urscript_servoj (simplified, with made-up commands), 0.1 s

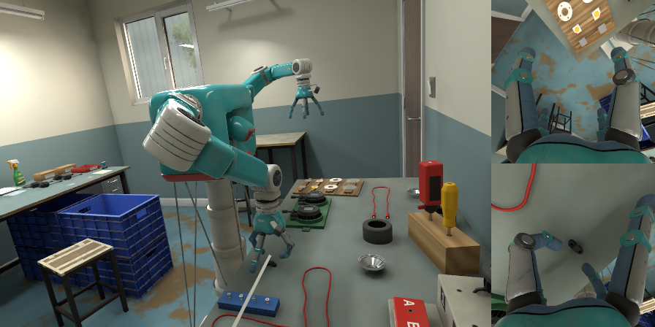R joints 54 77 -92 132 -122 65 92, 271 -335 28, -1 -5 -100, -96 29 0, 43, tips 0 -28 111, 95 0 109, 0 28 111, -95 0 109. L joints 77 104 -63 128 -69 90 -47, 313 395 319, -1 0 -100, 0 -100 0, 126, tips 0 73 123, 73 0 123, 0 -73 123, -73 0 123. Torso joints 515. Base. Camera 462 -1033 453, -31 93 -23, 95 28 -13
right: servoj([0.9382, 1.3441, -1.5980, 2.3017, -2.1302, 1.1294, 1.5991])
right: rq_move(168)
right: set_thumb([0.000, -0.028, 0.111])
right: set_index([0.095, 0.000, 0.109])
right: set_middle([0.000, 0.028, 0.111])
right: set_ring([-0.095, 0.000, 0.109])
left: servoj([1.3519, 1.8211, -1.0924, 2.2393, -1.1971, 1.5738, -0.8149])
left: rq_move(0)
left: set_thumb([0.000, 0.073, 0.123])
left: set_index([0.073, 0.000, 0.123])
left: set_middle([0.000, -0.073, 0.123])
left: set_ring([-0.073, 0.000, 0.123])
set_torso([0.515])
set_base([0.000, 0.000, 0.0000])

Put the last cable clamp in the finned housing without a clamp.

right: servoj([0.8950, 1.3179, -1.6033, 2.2702, -2.1735, 1.1122, 1.6330])
right: rq_move(167)
right: set_index([0.097, 0.000, 0.108])
right: set_middle([0.000, 0.029, 0.111])
right: set_ring([-0.097, 0.000, 0.108])
set_base([0.000, 0.000, 0.0003])
